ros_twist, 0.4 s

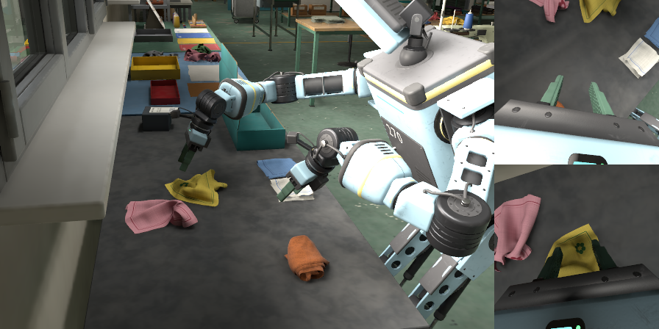R 724 -214 89, 43 0 -90, 0 -100 0, 56. L 478 148 148, 36 -48 -80, -80 -60 -1, 50. Base. Camera 792 1245 710, -17 -90 -40, -98 18 2

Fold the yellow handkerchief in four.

right_twist: {linear: {x: 0.061, y: -0.012, z: -0.028}, angular: {x: -0.01, y: -0.09, z: 0.00}}
right_gripper: {position: 0.056}
left_twist: {linear: {x: -0.021, y: -0.013, z: -0.006}, angular: {x: -0.14, y: -0.11, z: 0.04}}
left_gripper: {position: 0.050}
cmd_vel: {linear: {x: 0.000, y: 0.000}, angular: {z: 0.000}}
